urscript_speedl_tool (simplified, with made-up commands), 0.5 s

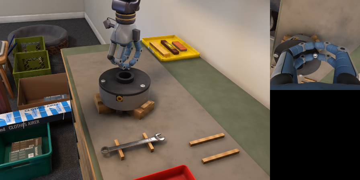R -19 376 701, 0 100 0, 62 0 78, 0, tips 18 -7 131, 18 7 131, -18 13 131, -18 -12 131. Base. Camera 483, 2 56 83, 100 -4 0

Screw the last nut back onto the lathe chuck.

speedl(in_tool([-0.002, 0.010, 0.000, 0.01, 0.01, 0.60]), a=5)
rq_move(255)
set_thumb([0.000, -0.001, -0.002])
set_index([0.000, 0.000, -0.004])
set_middle([0.000, -0.009, -0.004])
set_ring([0.000, 0.005, -0.005])
set_base([0.000, 0.000, 0.000])
